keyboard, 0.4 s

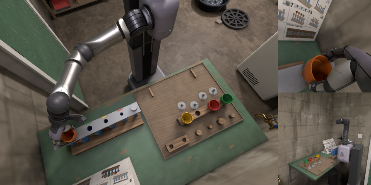R -325 628 52, 1 100 0, -55 1 -83, 53, tips 12 7 105, 21 72 105, 5 72 106, -8 36 47. Base. Camera 869, -3 93 36, 100 3 0

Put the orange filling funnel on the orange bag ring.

> z11 thumb 0 -10 0 index 0 8 0 middle 0 8 0 ring 0 -1 2
